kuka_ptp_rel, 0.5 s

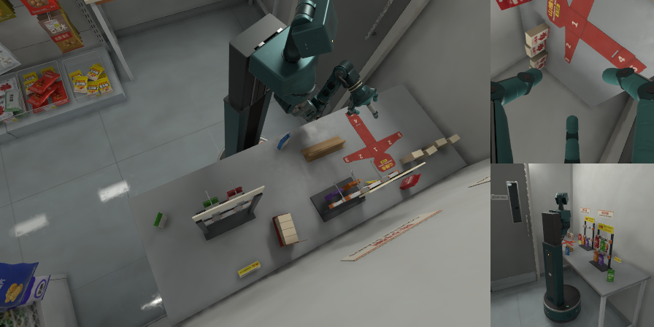R joints -78 31 141 -75 -107 -133, 324 332 244, 55 40 -73, -81 47 -35, 85, tips 0 -51 153, 44 26 152, -44 25 153. Torso joints 594. Base. Camera 324 -574 1226, -20 29 -94, 71 70 7

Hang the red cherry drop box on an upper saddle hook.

PTP_REL {A1 12.29, A2 -2.94, A3 -12.46, A4 6.18, A5 7.73, A6 12.66}
GRIP(85.9)
